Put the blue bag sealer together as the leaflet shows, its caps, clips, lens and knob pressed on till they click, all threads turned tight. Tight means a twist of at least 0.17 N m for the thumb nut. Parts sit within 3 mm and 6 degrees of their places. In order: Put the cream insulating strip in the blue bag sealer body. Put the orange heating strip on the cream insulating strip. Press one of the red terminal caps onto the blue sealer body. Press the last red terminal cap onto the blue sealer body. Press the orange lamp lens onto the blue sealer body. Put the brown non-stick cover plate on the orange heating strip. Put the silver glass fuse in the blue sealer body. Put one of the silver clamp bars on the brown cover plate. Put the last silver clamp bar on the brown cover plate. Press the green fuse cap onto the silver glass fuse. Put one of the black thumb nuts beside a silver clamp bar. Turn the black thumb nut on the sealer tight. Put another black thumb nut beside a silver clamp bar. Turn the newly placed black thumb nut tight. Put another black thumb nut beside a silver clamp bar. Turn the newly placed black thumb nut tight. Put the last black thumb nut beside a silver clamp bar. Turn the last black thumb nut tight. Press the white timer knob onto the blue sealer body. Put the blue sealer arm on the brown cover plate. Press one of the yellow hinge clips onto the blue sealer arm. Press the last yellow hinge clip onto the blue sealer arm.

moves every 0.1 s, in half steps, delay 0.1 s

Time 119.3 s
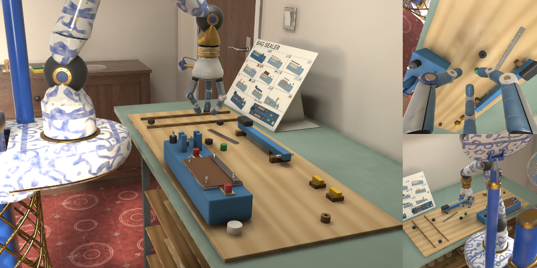C518 R509584558499600500590501543034t500475646i522512647m479512647e447477542

R553564604502484498500
R547560592502486498500
R534550568502490498500
R522538541502494498500
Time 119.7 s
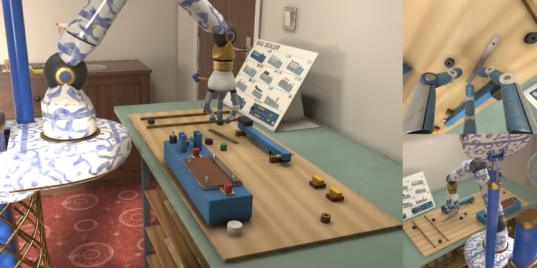C518 R519596578499600499585501552034t500475646i522512647m479512647e461487551

R508520517
R503508506
hold
hold
